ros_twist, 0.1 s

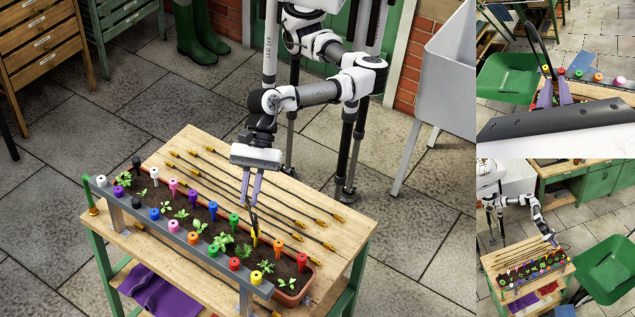R 943 139 1157, 74 16 -65, 21 -98 0, 13. Base. Camera 1743 504 2199, -63 -30 -72, -43 90 -1

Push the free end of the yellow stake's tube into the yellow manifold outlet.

twist: {linear: {x: 0.212, y: 0.121, z: -0.054}, angular: {x: 0.11, y: -0.39, z: -0.14}}
gripper: {position: 0.000}
cmd_vel: {linear: {x: 0.000, y: 0.000}, angular: {z: 0.00}}
